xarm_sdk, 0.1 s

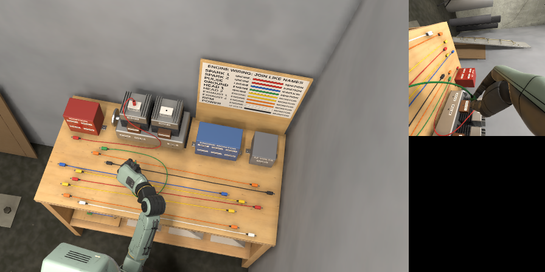R 548 120 219, 77 14 -63, -1 98 19, 0, tips 18 45 148, 21 71 150, 8 54 76, -14 51 67. Base. Camera 36 -247 1746, 43 8 -90, 30 -95 6
arm.set_servo_cartesian([548.4, 119.8, 218.6, 162.8, 48.8, 167.7])
arm.set_gripper_position(0)
arm.move_thumb(18.2, 45.2, 148.0)
arm.move_index(21.2, 70.9, 150.3)
arm.move_middle(8.0, 53.9, 75.7)
arm.move_ring(-13.6, 51.4, 67.0)
base.move(0.0, 0.0, 0.0)

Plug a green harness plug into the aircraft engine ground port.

arm.set_servo_cartesian([567.9, 169.0, 183.8, 163.8, 45.7, 172.4])
arm.move_thumb(25.2, 78.3, 133.0)
arm.move_index(29.0, 35.2, 132.5)
arm.move_middle(8.0, 54.0, 75.9)
